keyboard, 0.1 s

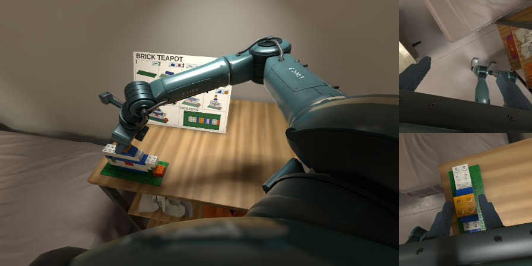R -232 403 341, -49 87 11, 21 0 98, 43. L -548 247 20, 0 100 0, 78 0 63, 110. Base. Head -39 46. Camera 544, 0 72 69, 100 0 0

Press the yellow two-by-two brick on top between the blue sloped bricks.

R> r5
